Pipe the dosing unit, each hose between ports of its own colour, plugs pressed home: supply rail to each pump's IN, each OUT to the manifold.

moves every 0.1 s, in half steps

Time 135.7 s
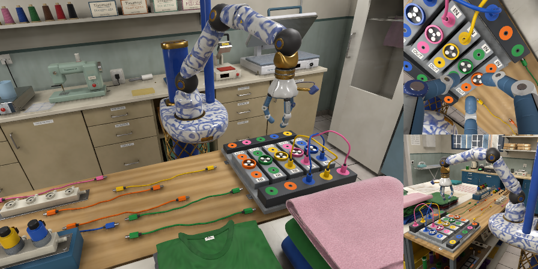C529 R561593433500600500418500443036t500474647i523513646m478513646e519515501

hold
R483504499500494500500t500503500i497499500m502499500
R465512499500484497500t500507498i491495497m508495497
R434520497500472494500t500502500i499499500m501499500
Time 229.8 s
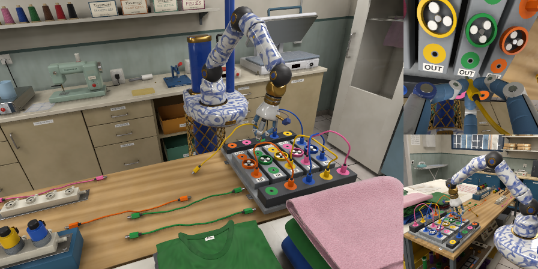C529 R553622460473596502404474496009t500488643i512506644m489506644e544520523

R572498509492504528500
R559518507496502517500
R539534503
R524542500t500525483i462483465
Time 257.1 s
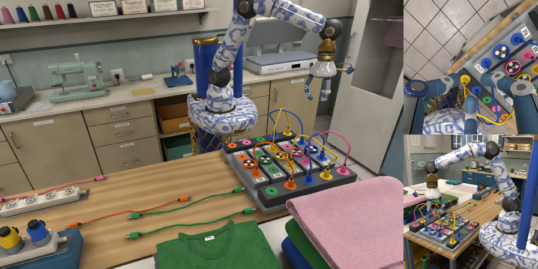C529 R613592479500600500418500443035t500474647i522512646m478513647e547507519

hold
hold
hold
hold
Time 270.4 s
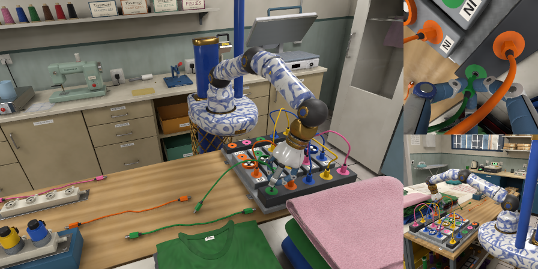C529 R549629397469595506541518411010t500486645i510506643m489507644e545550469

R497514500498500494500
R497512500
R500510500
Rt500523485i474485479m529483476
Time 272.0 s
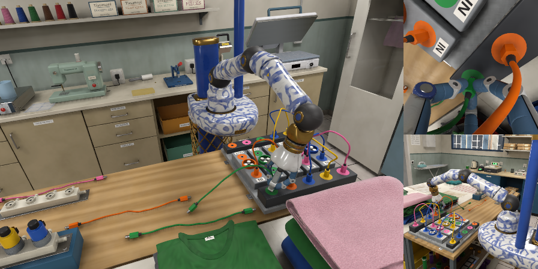C529 R549632397472596504541516410009t500487644i509506643m489507644e545550469

R497530500
R497532500
R498528501
R497530500
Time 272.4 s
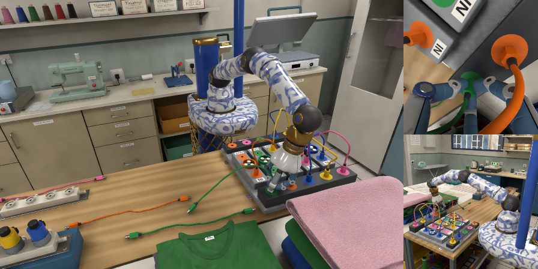C529 R549634397472596504541515410009t500487644i509506642m488506644e545550469

R497530500
R497530500
hold
hold
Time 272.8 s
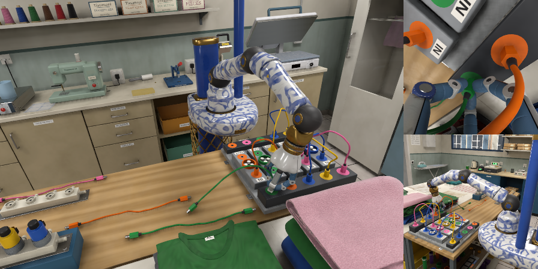C529 R549634397472596503541515410009t500487644i509506642m488506644e545550469

hold
R497526500
R497522500
R497514500
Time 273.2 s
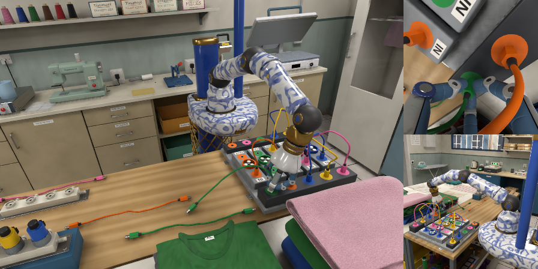C529 R549634397472596504541515410009t500487644i509506642m488506644e545550469

R497506500
R497500500
R497498500
hold
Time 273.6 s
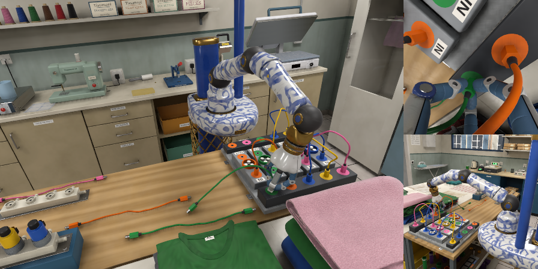C529 R548634397472596504541516410009t500487644i510506643m489507644e544550469

R500498500
hold
hold
Rt500516491i481489486m521487486
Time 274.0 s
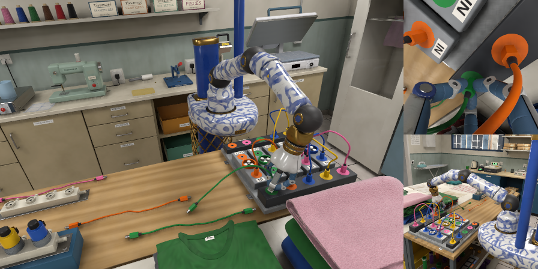C529 R548634397472596505541516410009t500487644i510506643m489507644e545550469

Rt500501500i499500500m501500500
Rt500499500i501500500m499500500
Rt500499500i501501500m499500500
Rt500499499i501501499m499500499
Rt500498499i502501499m499501499
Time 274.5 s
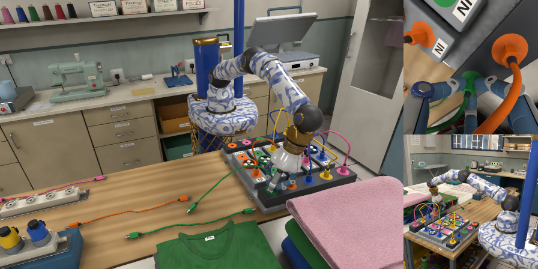C529 R548633397472596505541516410015t500484645i512507644m486508645e545550469

Rt500492500i508504501m493504500
Rt500491502i509505503m492505502
Rt500494502m493504502
Rt500497502i504502502
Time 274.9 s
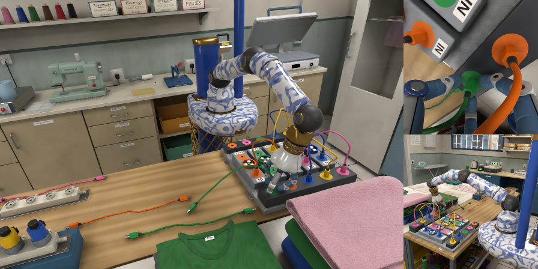C529 R548633397472596505541516410032t500476646i520512645m479512646e545550469

R500496500i502501501
R502490499
R507478499i502500500
R511464501500500497500i501500500
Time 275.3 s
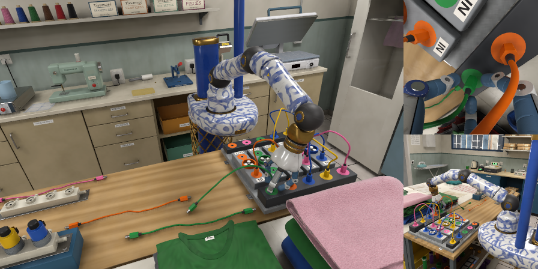C529 R549631397472596505541516410035t500474647i522513646m478513646e545549469

R518454506501500492500
R523452514498500483500
R528452523495500476500
R532454531494502468500
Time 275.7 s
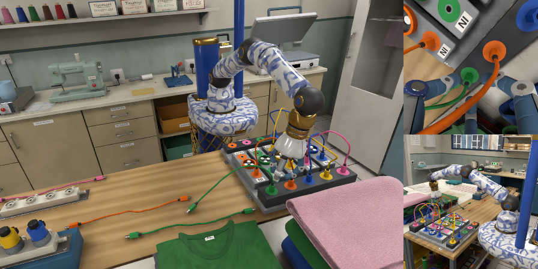C529 R554622399482598503543510410035t500474647i522513646m478513646e542540473

R528464529495502470500
R521476521497500476500
R510486512498500486500
R505492506
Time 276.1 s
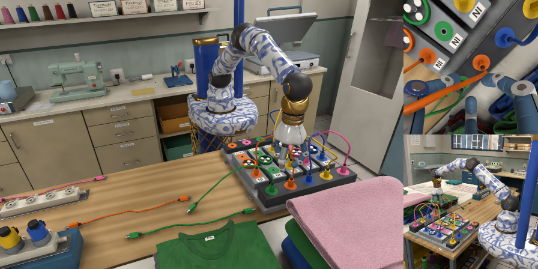C529 R559616404499600500543500410035t500474647i522513646m478513646e537530479

R501498502i501500501
hold
Ri502500501
hold
R500494500500496500500
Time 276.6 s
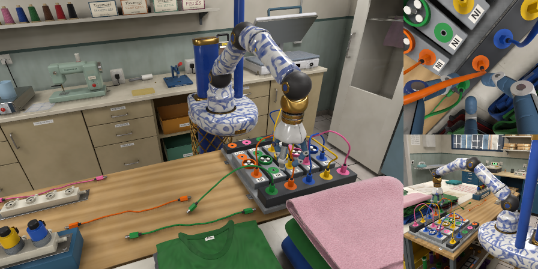C529 R559616404500600500543500410035t500474647i522513647m478513646e537530479

R500482500501490502500
R493466498501480507500t500502499i498498499m501499500
R480454499502470511500t500507498i491495497m507496498
R459456496503462513500t500502500i497498499m501499500
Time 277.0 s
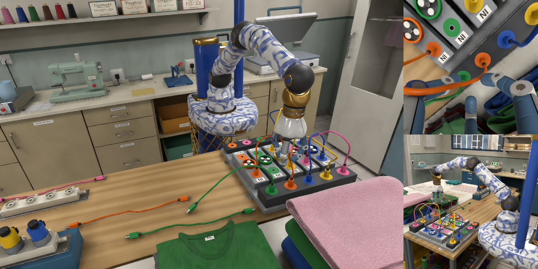C529 R558611404496600500552502415034t500476646i522512647m479513646e537529479

R432472492505458515500t500506498i492495497m507496497
R414488490505456515500t500509496i488493494m511493494
R404498490506456516500t500497501i504502501m497501501
R401500490507456515500
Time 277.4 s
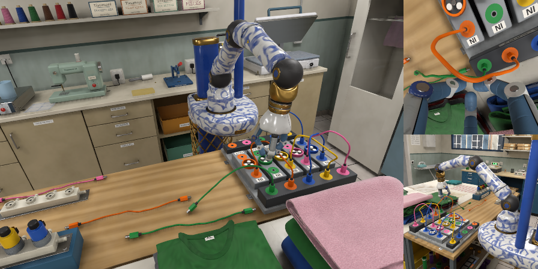C529 R541606402485599500577512437013t500483644i512506643m487507642e531528479

R400502489509456516500m492505504
R403510489509458516500
R404520490510458515500
R407528491510460515500
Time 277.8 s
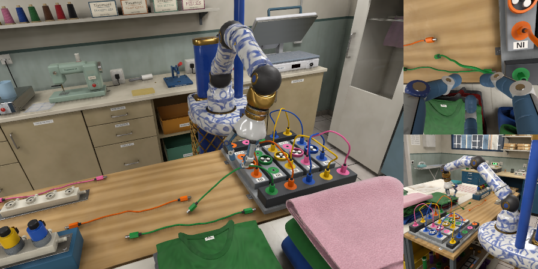C529 R520608400474597501590524465031t500476647i521512646m480512646e525529478

R414536490512462514500
R427538492512468514500
R437536494510472512500
R451530495508478509500
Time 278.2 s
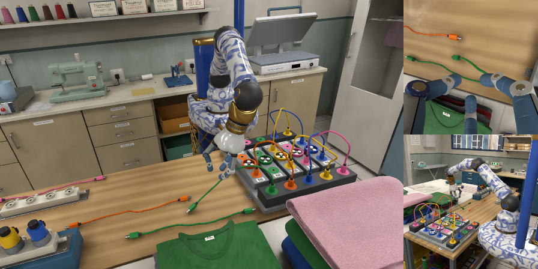C529 R505615398466594501593534487032t500476647i521512646m480512646e520532474

R466522498505484506500
R482512497501490504500
hold
hold
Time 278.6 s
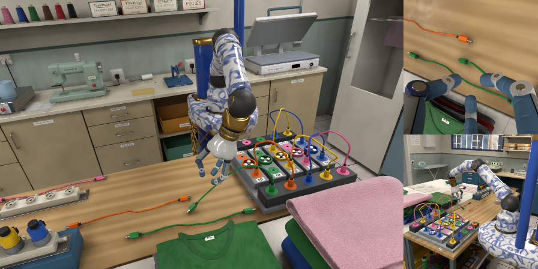C529 R499619397462593501593538499032t500476647i521512646m480512646e519533473

hold
R500500500
R497504500500498500500
R492512499501492502500
R485524497503482503500
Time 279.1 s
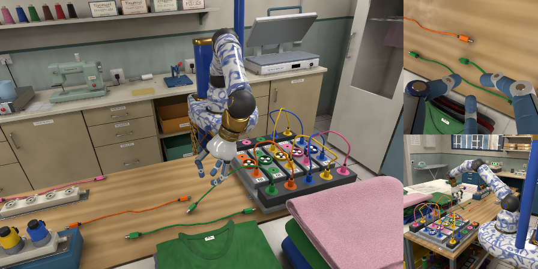C529 R498620397462592500592538501032t500476647i521512646m480512646e519534473

R476538497504472505500
R470546496505466506500
R466552498505464506500
R465554496504462507500
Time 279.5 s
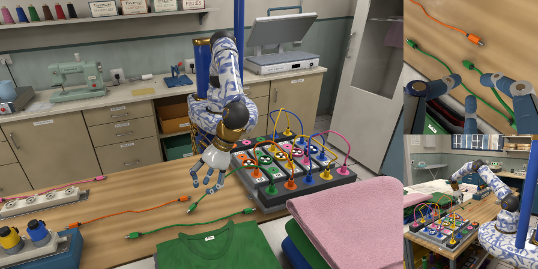C529 R492629396459591494588541523032t500476647i521512646m480512646e516535472

R465554496505462509500
R469550495505466509500
R473548497504472507500
R479546497502480506500
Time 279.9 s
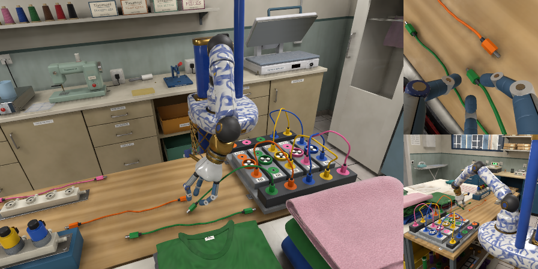C529 R485640395456589487578545545032t500476647i521512646m480512646e514539470

R486542496
R493534498
R494524500
R497514500
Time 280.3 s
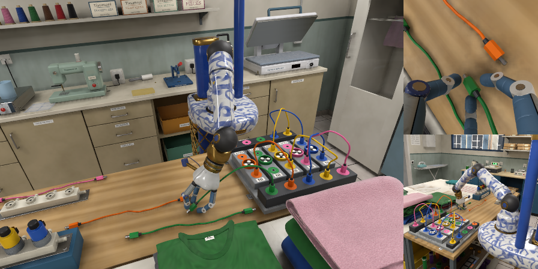C529 R483647394455588486575546548032t500476647i521512646m480512646e514543468

hold
hold
hold
hold
hold
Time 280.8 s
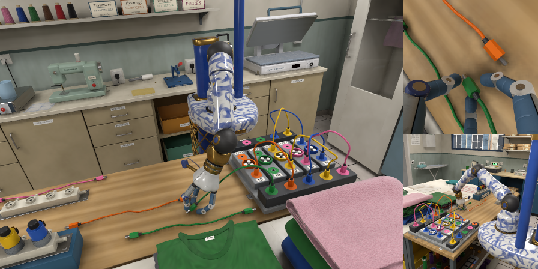C529 R483648394455588486575546548032t500476647i521512646m480512646e514543468

R500498500498500501500t500503500i498499500m502499500
R500498500498500504500t500504499i496498499m504498499
R501498502497500505500t500515494i482490491m518489491
R504500502t500502500i498499500m501499500
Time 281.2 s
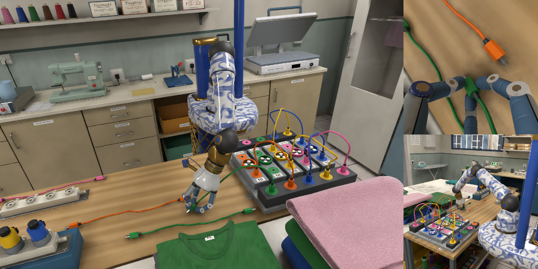C529 R483648394453587484574548547014t500485644i513507643m488507643e515543468

R504500502t500508497i490494495m510494495
R503502503t500509496i489494494m511494494
Ri490494495m511494495
Rt500505498i494497497m507497497
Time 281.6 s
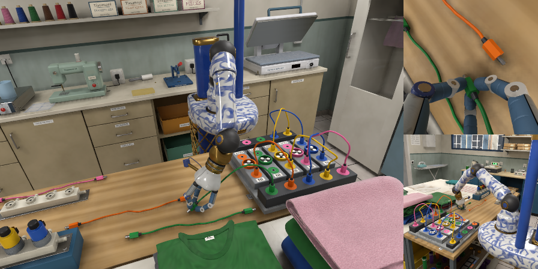C529 R484648395453587484574549547012t500485644i512507644m488506644e516542468

Rt500503499i497499499m504499499
Rt500511495i486493492m514493492
Rt500523487i473485480m527485479
Rt500530479i465480468m535481467
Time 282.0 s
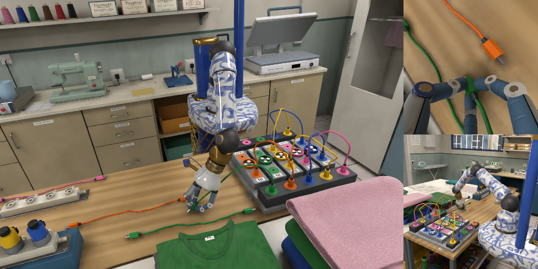C529 R484648395453587484574549547010t500486644i512507643m489506644e516542468

hold
R501502502500500500500
hold
hold
hold
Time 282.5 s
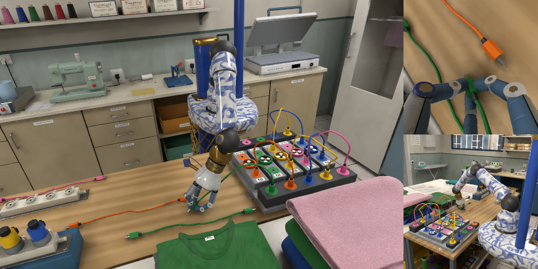C529 R484648395453587484574549547010t500487643i511507643m489506643e516542468

hold
R500500500
R500492500
R502480499
R500466500
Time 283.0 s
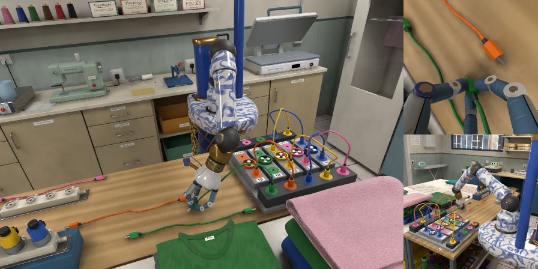C529 R484646395453587484574549547009t500487643i511507643m489506643e516541469

R500454500
R500456500
R500468500
R500482500
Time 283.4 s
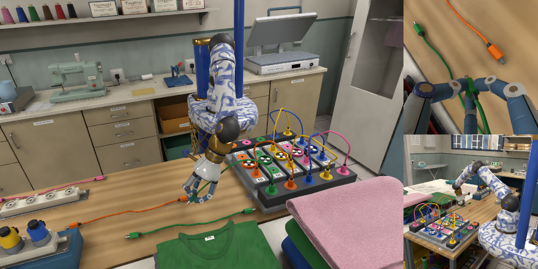C529 R484638395453587484574549547009t500487643i511507643m489506643e515537471

R500492500
Rt500527481
hold
hold
R501494502499506496500
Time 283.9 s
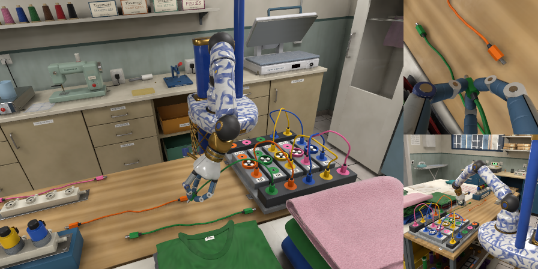C529 R484637395453587484574549547009t500487643i511507643m489506643e515536472

R505488503498514489500
R512480508497526479500
R515474511497538469500
R516470512498544464500
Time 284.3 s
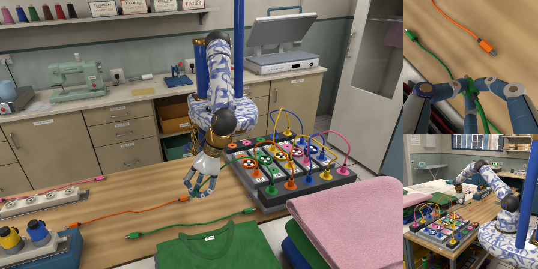C529 R486634396461591488584541536009t500487643i511507643m489506643e511534473

R517468514501548465500
R522468516502550466500
R528472520502550469500
R540476531500550476500
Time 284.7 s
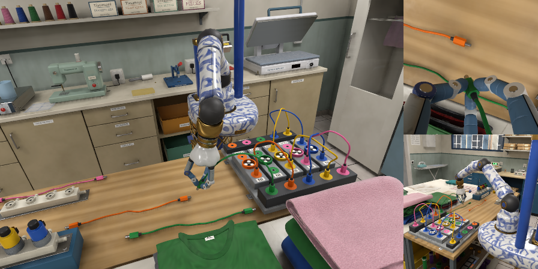C529 R492627400484599499599516499009t500487643i511507643m489506643e505533475

R552480542498550483500
R562484550496550490500
R567486556498552491500
R570488556498552491500i466480468m535482467
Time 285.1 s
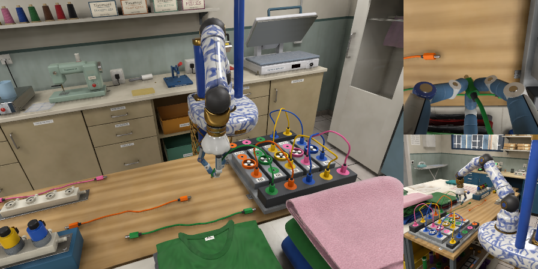C529 R504624410493600500593506464009t500487643i511507643m489506643e509524482

R570488556499550493500
R570488556499550493500
R570488553499550493500
R569490546499552496500
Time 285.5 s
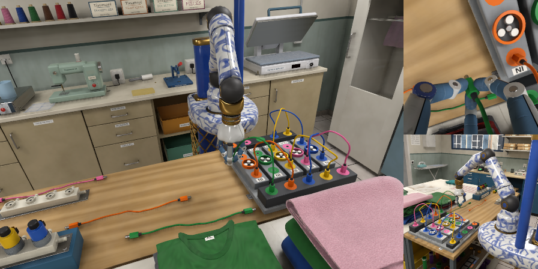C529 R519622421499600500574501433009t500487643i511507643m489506643e516516490

R568494542500556497500
R570496535502558499500
R569498530502560499500
R569500528500560500500
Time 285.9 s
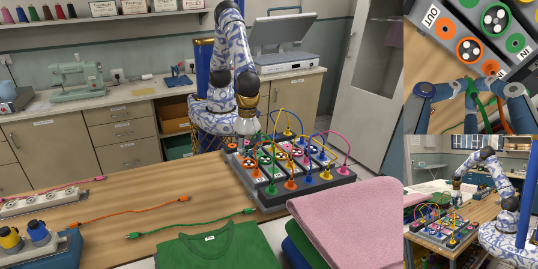C529 R534621429500600500540500408009t500487643i511507643m489506643e524512496

R568500526500560500500
R568500518494556500500
R563502509486552502500
R556506494474546504500
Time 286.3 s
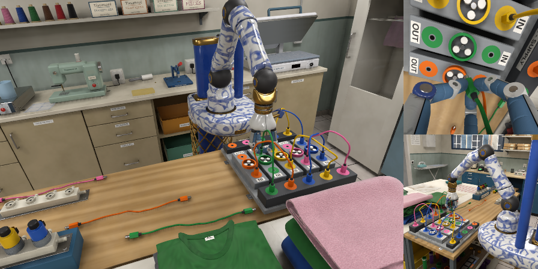C529 R547621433499600495501495400009t500487643i511507643m489506643e532511500

R549510484466540506500
R541514477463532506500
R535518480466526506500
R521526487477516504500
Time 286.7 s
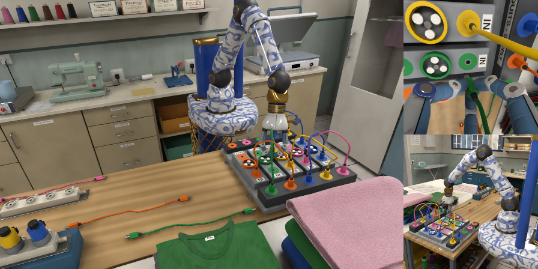C529 R556624428491596473477471407009t500487643i511507643m489506643e543511505

R510532494489508502500
R502528496494502500500
R500520500497500500500
hold
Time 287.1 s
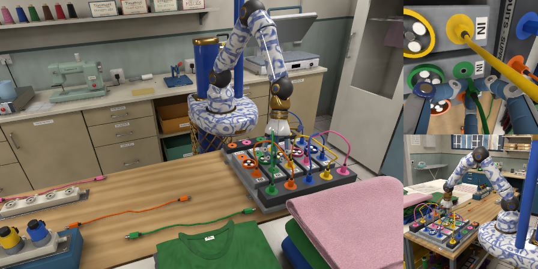C529 R558629427489594468474466410009t500487643i511507643m489506643e548514504

hold
R499500498
hold
hold
R500504500
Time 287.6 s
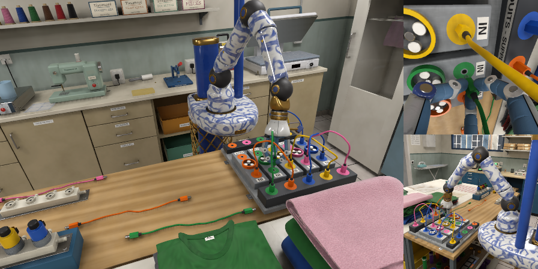C529 R558630427489594468474466410009t500487643i511507643m489506643e548514503

R500508500
R500514500
R499516498502500499500
R499516498
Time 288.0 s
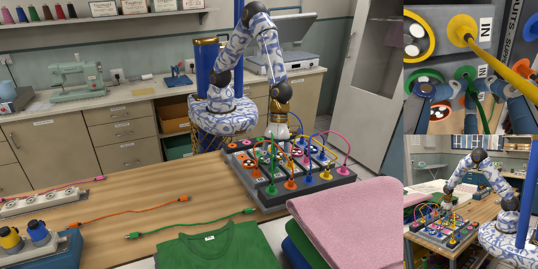C529 R557633427490594468474466409009t500487643i511507643m489506643e549515502

R500514500
R501510502
Rt500526482i466481467m535483467
R499506498
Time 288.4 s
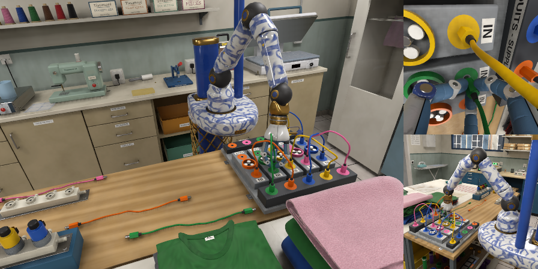C529 R558634427490594468474467409009t500487643i511507643m490507643e550516501

hold
hold
R500506500
R500510500
R499516498
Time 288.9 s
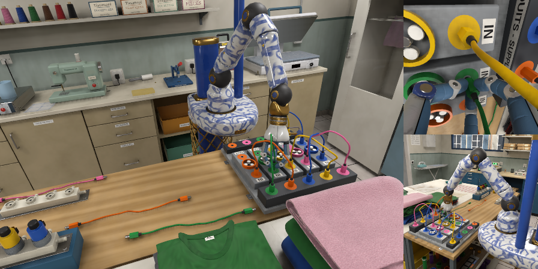C529 R558635427490594468474467409009t500488643i511507643m490507643e550516501

R499520498
R499522498503500500500
R499526498507500499500
R499530498513500497500t500527481i467480469m533480469
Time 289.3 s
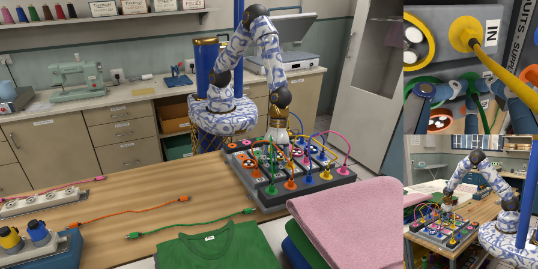C529 R558637427490595471474469409009t500488643i511507642m490507642e550518499

R497528497519500494500
R499528496517500496500
R499530496515500495500
hold
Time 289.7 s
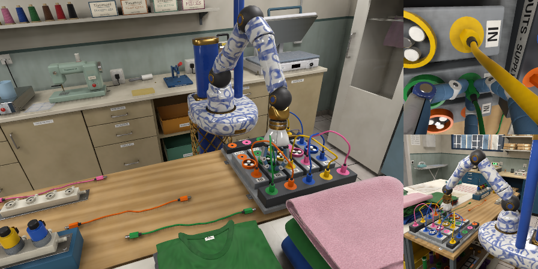C529 R558638427494598479473478406009t500488643i511507641m490507641e545519494

R499530498i468481471m532480471
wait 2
R499524498
R499520498
R499512498
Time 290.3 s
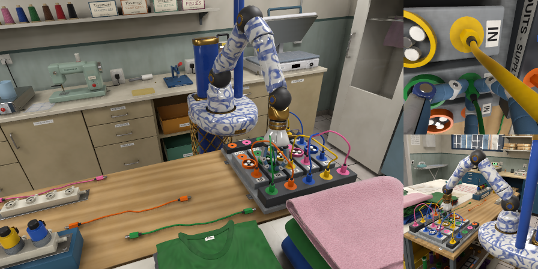C529 R558638427494598480473479406009t500488642i511507641m490507641e544519494

R499506498
R499502498
R500498500501500502500
hold
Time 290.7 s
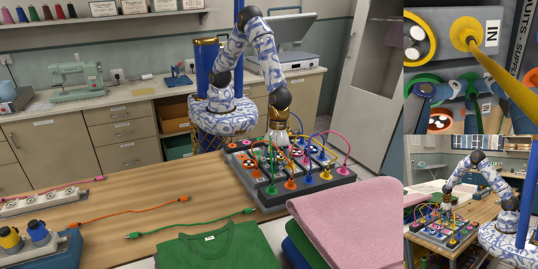C529 R558637427494598481473480406009t500488643i511506642m490506642e544518494

hold
Rt500522486i474485480m526485479
Rt500508496i490494495m510494495
Rt500499500i500500501m500500501
R500500500t500499500i501500500m499500500
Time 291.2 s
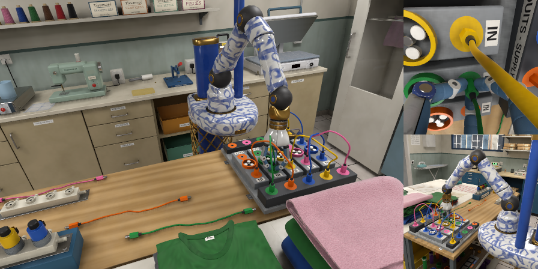C529 R558637427494598481473480406013t500485644i513507643m488507643e544518494

Rt500499499i501501499m499501499
Rt500499499i501501499m499501499
Rt500497500i502502500m498501500
Rt500497500m498501500
Rm498501500
Rt500496501i503502502m495503502
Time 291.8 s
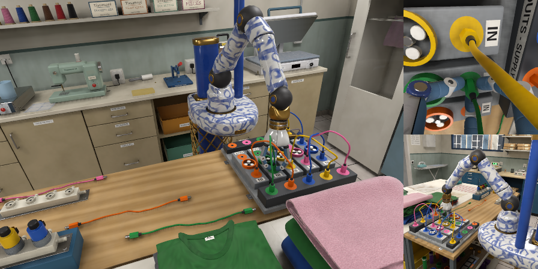C529 R558637427493598481473480406020t500481644i515509643m485509643e544518494

R500498500t500494502i505503503m494503503
R500492500t500494502i505503503m494503503
R501482504t500495502i504502502
R501466510502500499500
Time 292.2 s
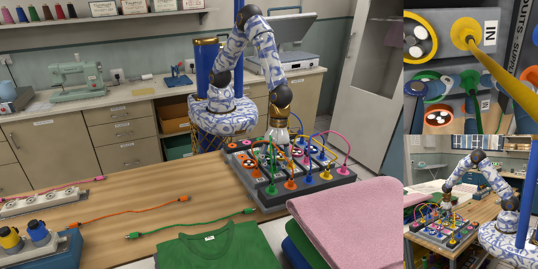C529 R558634428494598481473480406033t500475646i521512646m479512646e544517495

R502454517506500498500m498501501
R499446530513500497500i501501500
R496446541519500494500i501501500
R494442545522500492500
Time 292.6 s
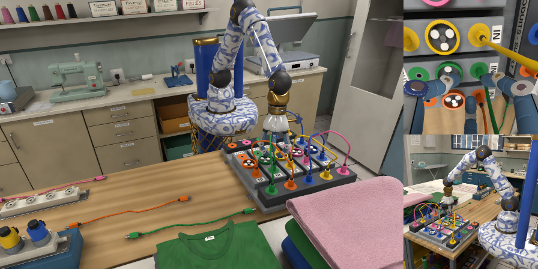C529 R557623435497599490473490404035t500474646i522513646m478513647e538512501

R493436541523500493500
R497422527517500496500
R499408514
R500402506504500499500
